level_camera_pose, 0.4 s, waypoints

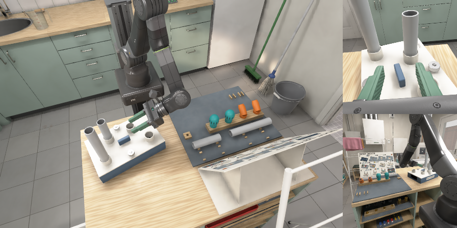R -189 647 525, -88 36 -30, -32 0 95, 48. Base. Camera 800, -4 74 67, 100 5 0
R453662381412536470468500595048 B500500500

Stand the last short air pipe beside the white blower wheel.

R475668381435573478468500595048
